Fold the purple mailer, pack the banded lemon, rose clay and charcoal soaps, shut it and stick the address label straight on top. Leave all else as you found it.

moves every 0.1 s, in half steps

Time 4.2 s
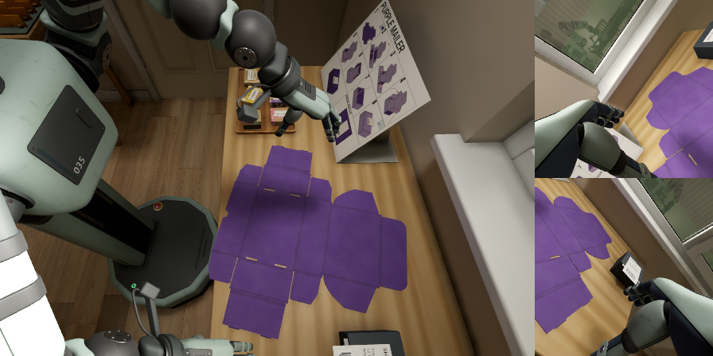C563 R480634235500600500600500490081t513490603i518589604m503590605r489590602e438536275 L519602324501600500400501509080t513510603i518411604m503411605r489410602e437529364

R499498501 L499498501
B499498505
B495492518
L496500502 B490484535
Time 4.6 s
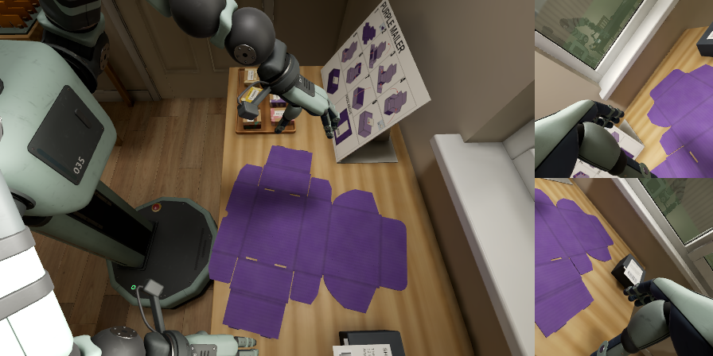C563 R482634237500600500600500494081t513490603i518589604m503590605r489590602e438536276 L518602327500600500400500506080t513510603i518411604m503411605r489410602e435530364

B485476550
B482471562
B481469568
B482469567
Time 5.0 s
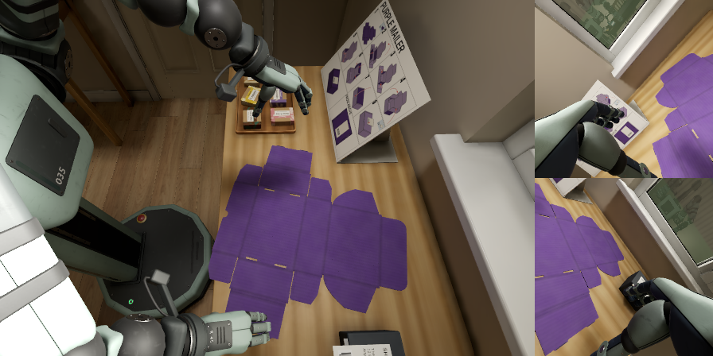C563 R487634245500600500599500512081t513490603i518589604m503590605r489590602e438536276 L506601340501600500401501487080t513510603i518411604m503411605r489410602e420529363

B483471562
B486476552
B490483538
L497498503 B495491519
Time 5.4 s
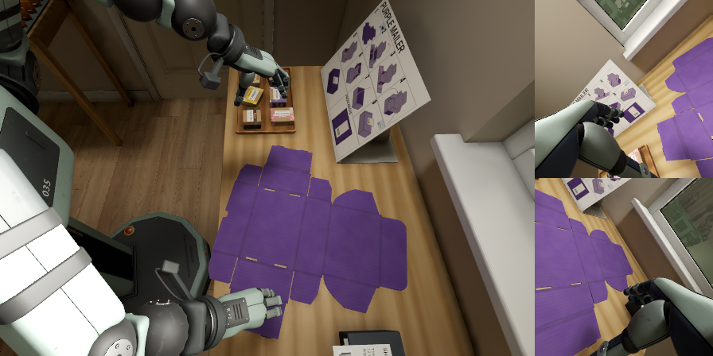C563 R491634252500600500597500525081t513490603i518589604m503590605r489590602e439536276 L497602348501600500403501474080t513510603i518411604m503411605r489410602e407530359

hold
hold
hold
hold
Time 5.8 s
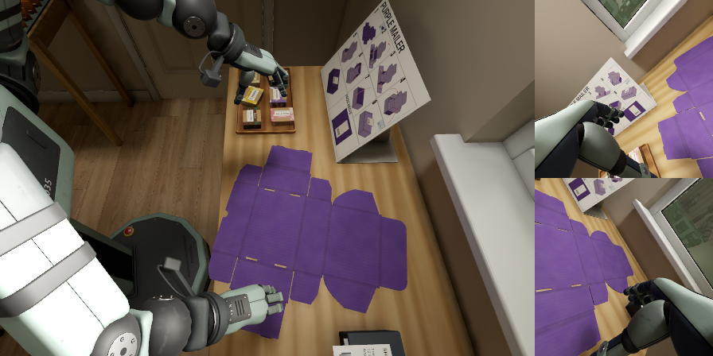C563 R492634253500600500597500526081t513490603i518589604m503590605r489590602e439536276 L497602350501600500404500474080t513510603i518411604m503411605r489410602e407530359

hold
R501508496500508503500 L517532502500516503500
R507520493500514506500 L540570507500530506500
R513526493499518507500e516514504 L553590514500536508500
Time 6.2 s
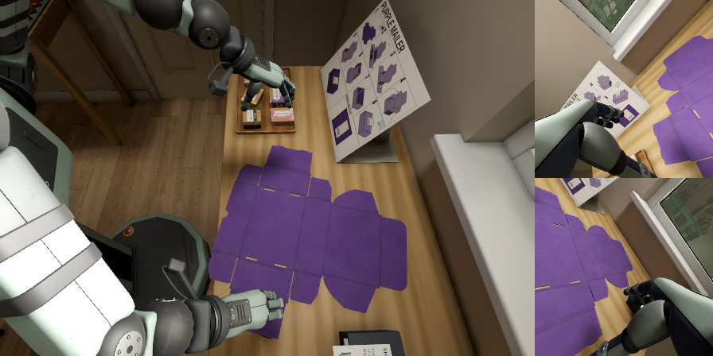C563 R492637251497600500598502519081t513490603i518589604m503590605r489590602e440538277 L502611350498600500401498487080t513510603i518411604m503411605r489410602e412534361

R513526493497518509500e511508494 L553586511500538508500
R508522491499518507500 L548586507500538508500
R505522489499518507500 L544584506500538506500
R507522490499518507500 L545582507500538506500
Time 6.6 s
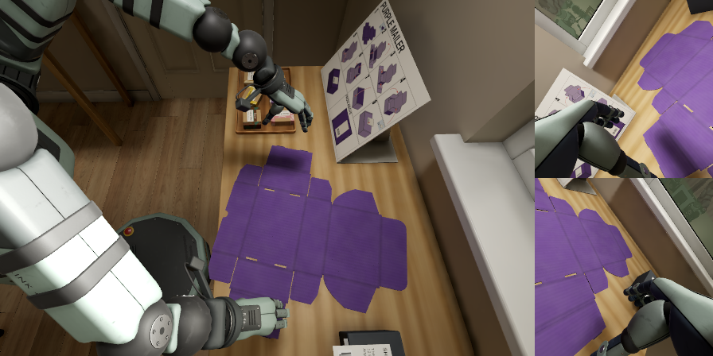C563 R495642249491600500599509506081t513490603i518589604m503590605r489590602e443540276 L513629352492600503401492515080t513510603i518411604m503411605r489410602e426548365

R508524491499518507500 L550584508499538507500
R508524491499518507500 L550586508499538507500
R508522491499516507500 L545580507500534506500
R503512494499510504500 L527548503500522503500
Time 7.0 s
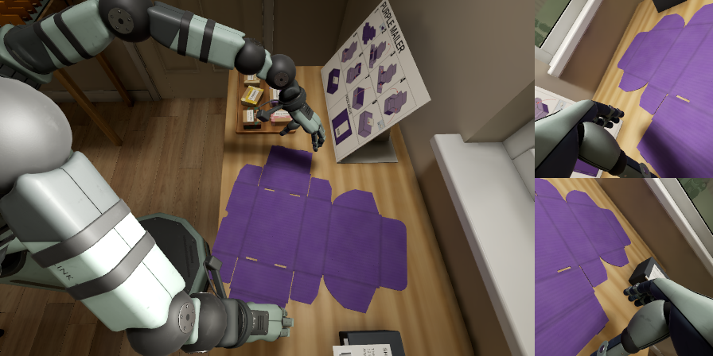C563 R497647247486599501599514494081t513490603i518589604m503590605r489590602e446544278 L523647354487599505409486539080t513510603i518411604m503411605r489410602e437570366

R500502497 L507514501
hold
hold
hold
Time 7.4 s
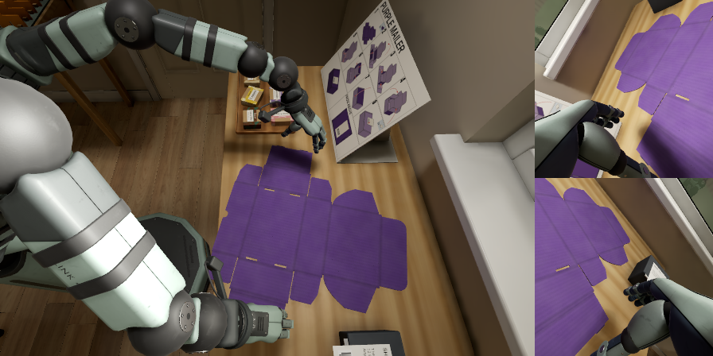C563 R497647247487599501599513493081t513490603i518589604m503590605r489590602e446544278 L524647354488599506410487541080t513510603i518411604m503411605r489410602e439574366

hold
hold
R497498503 L496498502
hold
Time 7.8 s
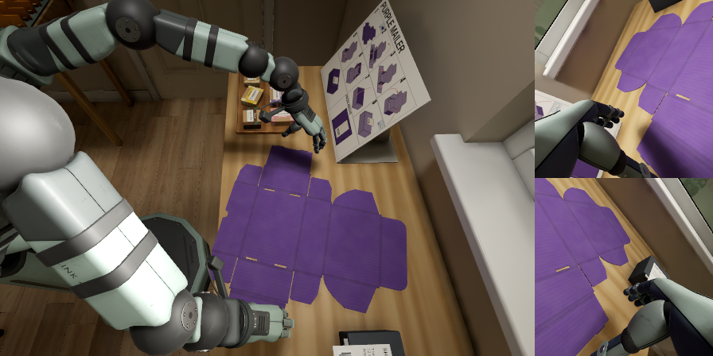C563 R497647247486599501599514493081t513490603i518589604m503590605r489590602e446544279 L524647354488599505410486540080t513510603i518411604m503411605r489410602e439574366

hold
hold
hold
R507544498 L502542504
R514586500500498500500 L509582508500498500500
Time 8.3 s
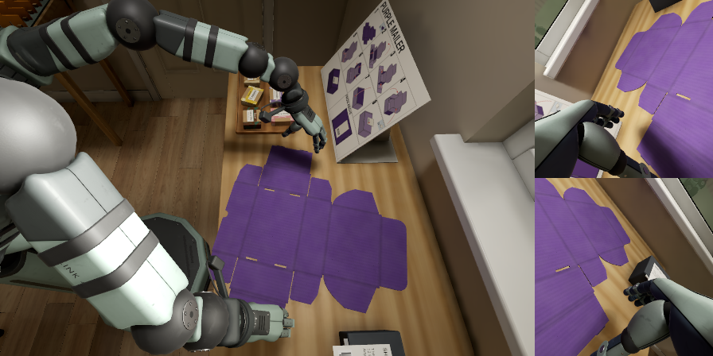C563 R497650247487599501599513493081t513490603i518589604m503590605r489590602e448547278 L524650354488599505409487540080t513510603i518411604m503411605r489410602e439576366

R517598499 L510594507
R511582500500498500500 L507576504500498500500
R501562499 L499558501
R496544502 L493540502
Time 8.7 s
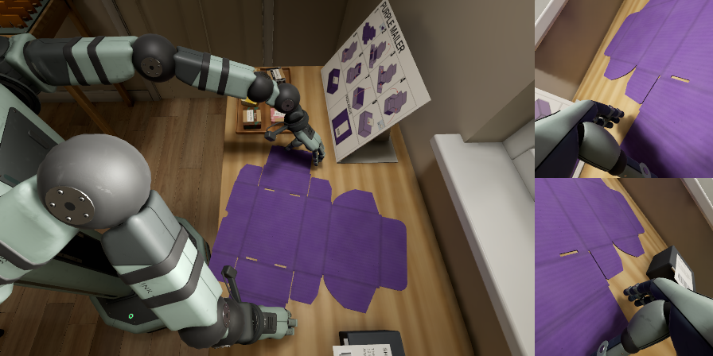C563 R500669247486599500599514495081t513490603i518589604m503590605r489590602e458559276 L527667355487599505409486539080t513510603i518411604m503411605r489410602e441593365

R496524502501500499500 L492522500
L494508500
hold
hold
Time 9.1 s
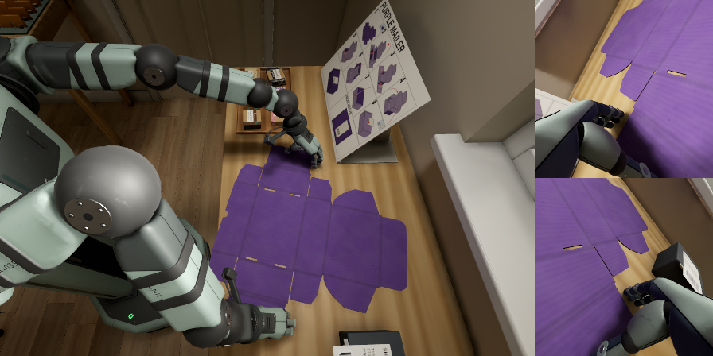C563 R500672247486599501599514495081t513490603i518589604m503590605r489590602e460562275 L526671355487599505409486539080t513510603i518411604m503411605r489410602e441597364

hold
hold
L493496502
R497496500 L492494500
hold
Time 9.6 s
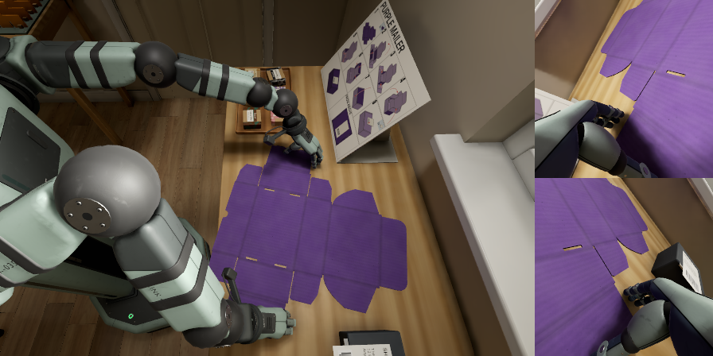C563 R500672247486599501599514495081t513490603i518589604m503590605r489590602e460562275 L526670355487599505409486539080t513510603i518411604m503411605r489410602e441595364

hold
R497498500
hold
R497500500 L494500500
R497502500 L493502502
R496504502 L493506502
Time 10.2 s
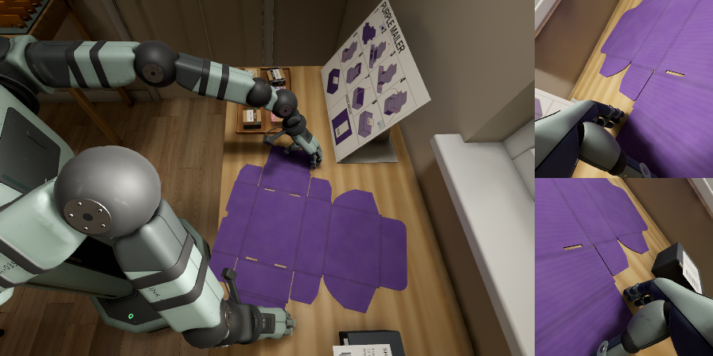C563 R500672247486599501599514495081t513490603i518589604m503590605r489590602e460562275 L526671355487599505409486539080t513510603i518411604m503411605r489410602e441595365

R494506503 L493508504
R492508503 L490508505500498500500
R487508505 L485508505
R485506505500498503500 L476508505501498501500
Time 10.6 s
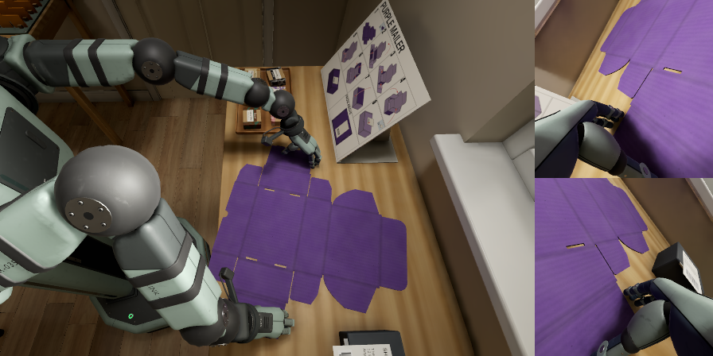C563 R499673247488599500599512495081t513490603i518589604m503593604r489590602e460563275 L524672356488599505409487538080t513510603i518411604m504407604r489410602e441594365

R479504505500496503500m501497501 L461508507501496501500
R475504504500492503500m501495502 L448506509500492503500m500505502
R473502502500492503500m501493502 L439504509500492503500m500507502
R475502501502492504500 L441502507502492504500m500508502
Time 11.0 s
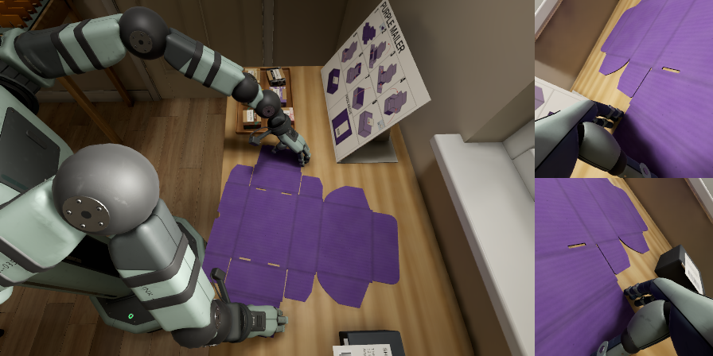C563 R495672248488599500599512499081t513490603i518589604m503593605r489590602e460562275 L515672357489599505407488534080t513510603i518410604m503407605r489410602e440582369

R475502501502492504500m501492502 L441502507502492504500m500508502
R476504499500492503500 L442502506500492503500m500507501
R476504499500492503500m501493502 L444502505500492503500
R475502501500492503500 L444502505500492503500m500504501
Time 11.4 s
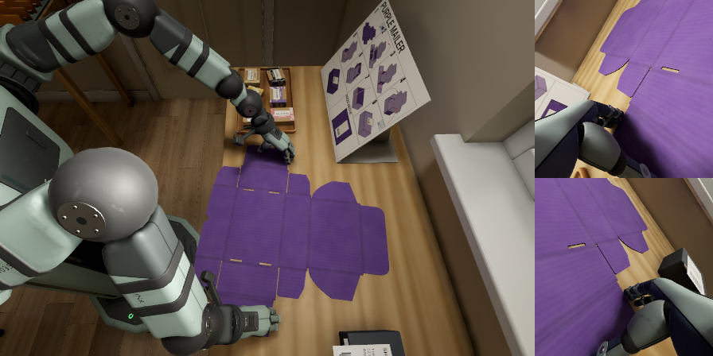C563 R491672248488599499599512505081t513490603i518589604m504591605r489590602e460561274 L505672358488599504405488528080t513510603i518410604m503412605r489410602e437572372

R473502499502492504500m500493501 L443502502500492503500
R476502499502490504500m500494501 L443500502500492503500
R474502498500490503500 L445500500502492504500m500502501
R474502498500492503500 L445502500500490503500
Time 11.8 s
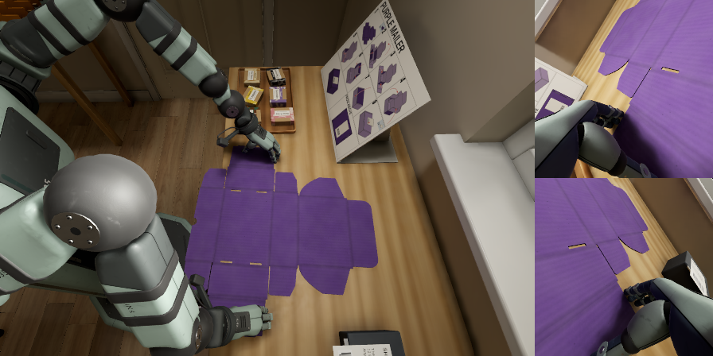C563 R487672247487599498598513512081t513490603i518589604m504588606r489590602e460561271 L494671358487599503403487523080t513510603i518411604m503412606r489410602e434565374

R474502498500492503500m500497501 L445502500500492503500m501501500
R476502496500492503500 L445500500500492503500
R474502498500492503500 L446500499501492501500
R472502498m500497500 L450500497501494501500m500501500
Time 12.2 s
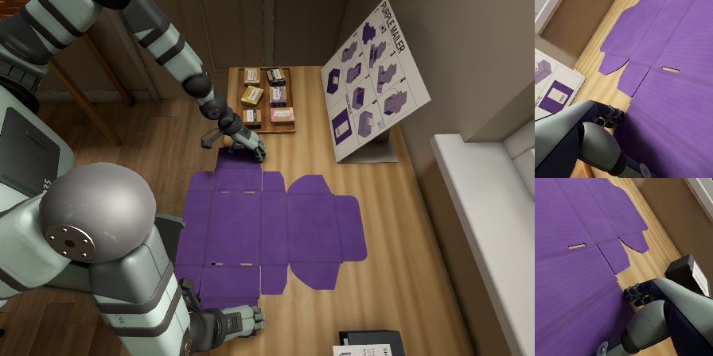C563 R482672247487599497598513517081t513489603i518589604m503588606r489590602e461560269 L483672358487599503402487517080t513511603i518411604m504412606r489410602e432560375

R466502498 L458500498
R469502498m500498500 L467500500
R480500501 L480500501m500501500
Rm500499501 Lm500499500
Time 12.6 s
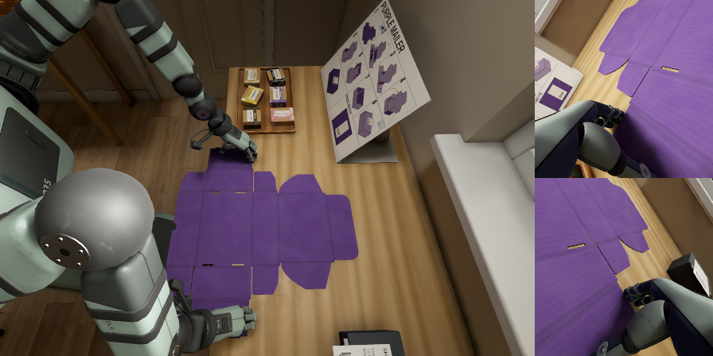C563 R478672247487599497598514517081t513489603i518589604m503588605r489590602e461560267 L478672358487599503402486516080t513511603i518411604m504412605r489410602e430558375

R496500502500498500500
Rm500500501
R497502500
Rm500501500
R503490500 L501492501
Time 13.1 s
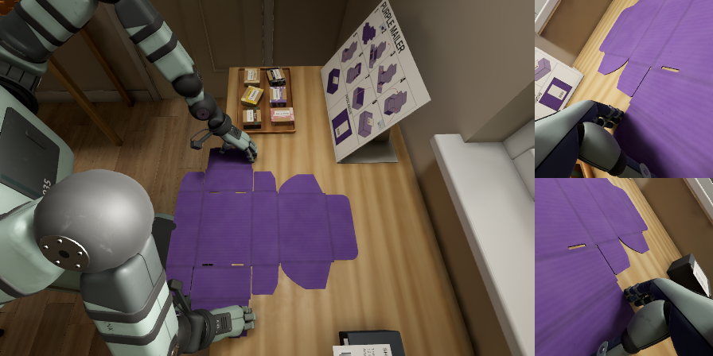C563 R478672247487599497598513518081t513489603i518589604m503588606r489590602e461560267 L478672358487599503402486516080t513511603i518411604m504411605r489410602e430558375

R514464500m500502499 L506474500i500501500
R527450501 L506464500499500499500
R535464503 L497474500498500493500
R543486510500502500500 L486490500497500483500i500499500
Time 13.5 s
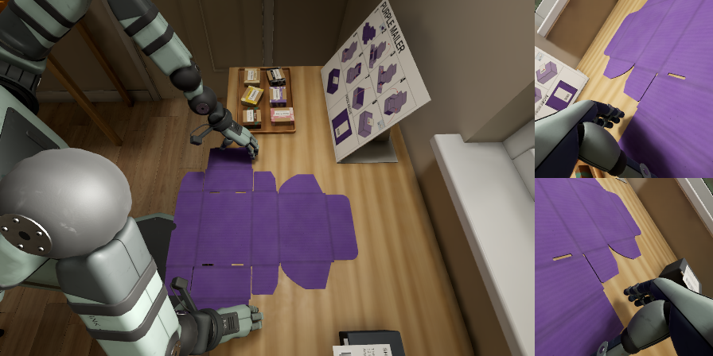C563 R483665247487599497597514518081t513489603i518589604m503589605r489590602e457554269 L479666358488599502402488516080t513511603i518412604m504411605r489410602e428554376

R553498520500502497500 L476498499495502473500
R552500527500504494500 L470500499493502469500
R543500527500504494500 L467500500493500469500
R535498524500504494500 L467498500493500472500
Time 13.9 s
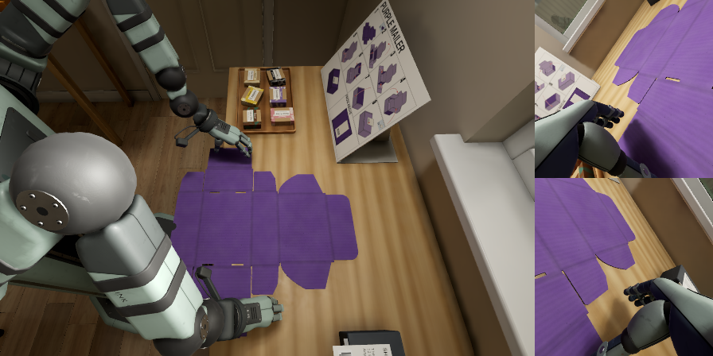C563 R494665252489599498598511516081t513489603i518589604m503590605r489590602e457555274 L474666358509600498402509517080t513511603i518411604m504411605r489410602e426556383

R532498522 L470498499495502473500
R539500529500504494500 L476500499496502477500
R559500542501506490500 L486500500498500487500
R575500557501506487500e499514521
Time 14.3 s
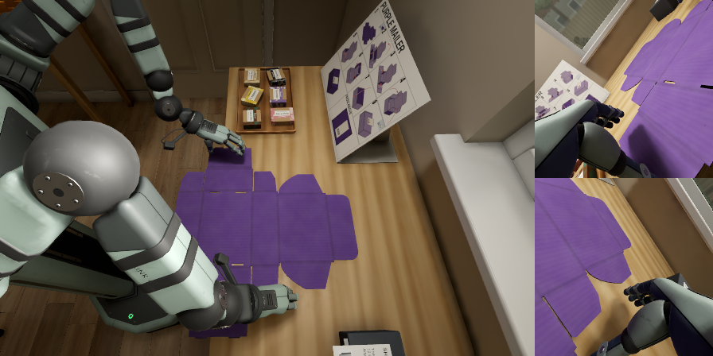C563 R504665258493600498599507512081t513489603i518589604m503590605r489590602e456558279 L470666358524597496404524517080t513511603i518411604m504411605r489410602e425561391

R580500564501508487500e502512513
R578500566501510487500e506516508
R577500567501508487500e506524514
R574500567500508486500e512530508
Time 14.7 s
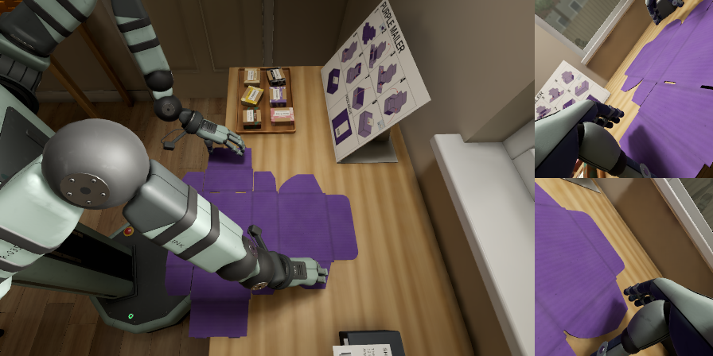C563 R521665272502600499600498506081t513489603i518589604m503590605r489590602e457561282 L470666358524597496405524517080t513511603i518411604m504411605r489410602e425561391

R574500567501508484500e513536510
R576498568501510484500e512544517
R573500569501510487500e511556524
R573500569501508487500
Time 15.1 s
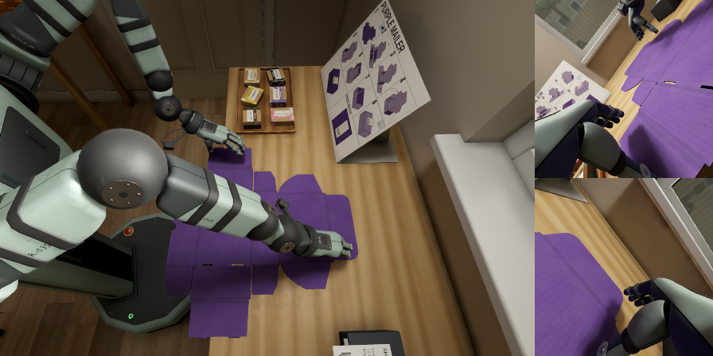C563 R538665286512599499599488499081t513489603i518589604m503590605r489590602e459569285 L470666358524597495404524517080t513511603i518411604m504411605r489410602e425561391

R574500570501508484500
R571500567501508484500
R566500562501508487500
R560498556501508487500
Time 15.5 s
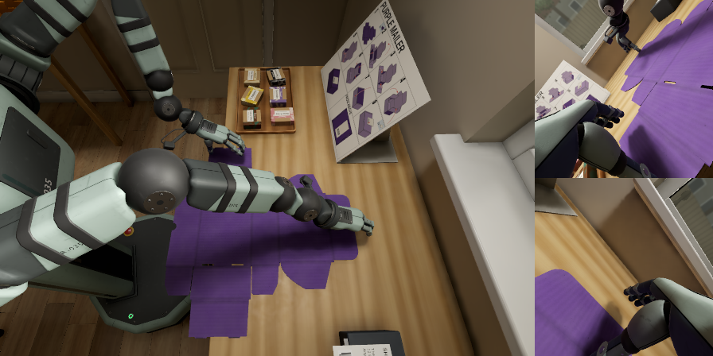C563 R554666300521598498598479493081t513489603i518589604m503590605r489590602e461585288 L470666358524597495404524517080t513511603i518411604m504411605r489410602e425561391

R538496536
R513496515
hold
hold
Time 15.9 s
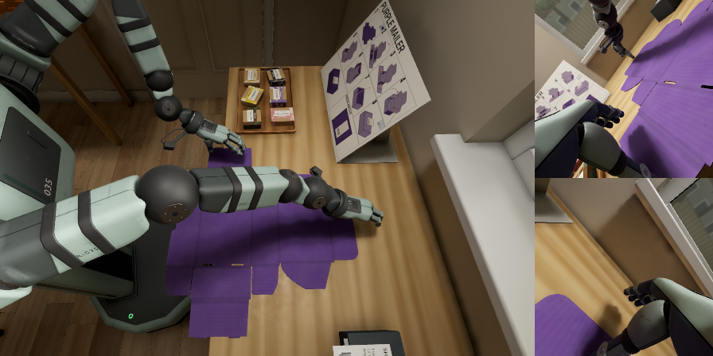C563 R559666305524597498597476491081t513489603i518589604m503590605r489590602e461594288 L470666358524597495404524517080t513511603i518411604m504411605r489410602e425561391

hold
hold
L501500499
R497498497 L503502497
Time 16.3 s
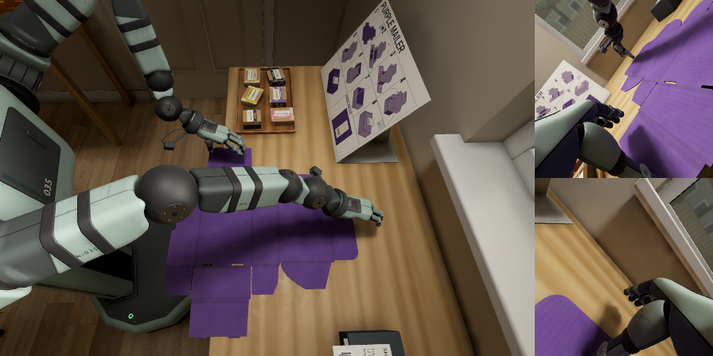C563 R559666305525597498597475491081t513489603i518589604m503590605r489590602e461594288 L470666358524597495404524517080t513511603i518411604m504411605r489410602e425561391

hold
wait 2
Rt506503501i500502499m500501500
Rt531522501i501510495m500508499r500503499
Rt548548490i503523486m500518496r499510496
